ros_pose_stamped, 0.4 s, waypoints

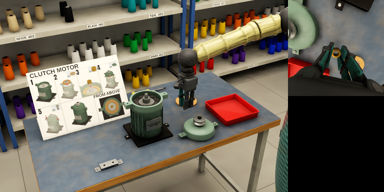R 710 -227 66, -1 0 -100, 94 -34 -1, 22. Base. Camera -16 837 882, 59 -63 -52, -74 -67 -3
pose: {position: {x: 0.7100, y: -0.2269, z: 0.0664}, orientation: {x: -0.819, y: -0.573, z: 0.004, w: 0.001}}
gripper: {position: 0.0221}
base: {forward: 0.0000, left: 0.0000, turn_left: 0.000}

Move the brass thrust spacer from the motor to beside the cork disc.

pose: {position: {x: 0.7101, y: -0.2273, z: 0.0292}, orientation: {x: -0.819, y: -0.573, z: 0.002, w: 0.000}}
gripper: {position: 0.0010}
